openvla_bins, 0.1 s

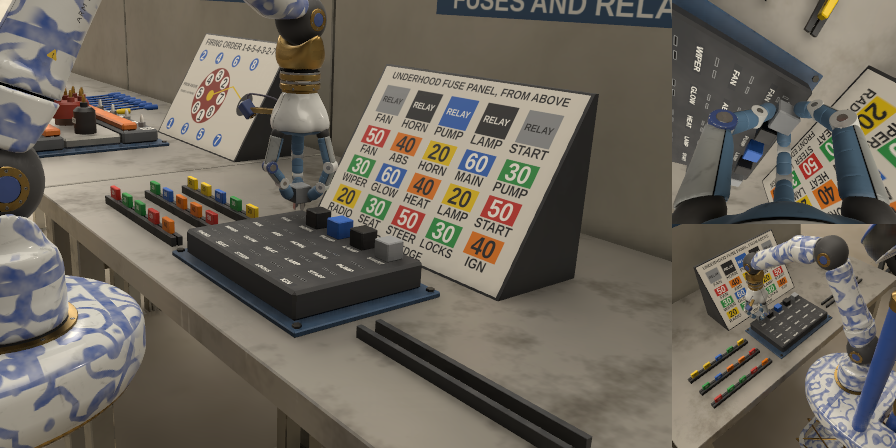R -57 -53 1144, -3 95 30, 81 -16 57, 26, tips 0 -19 146, 18 11 146, -20 11 146. Base. Camera 1258, 3 -96 -29

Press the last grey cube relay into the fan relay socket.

128 131 129 128 128 128 21 128 128 128 128 128 128 128 128 128 128 128 128
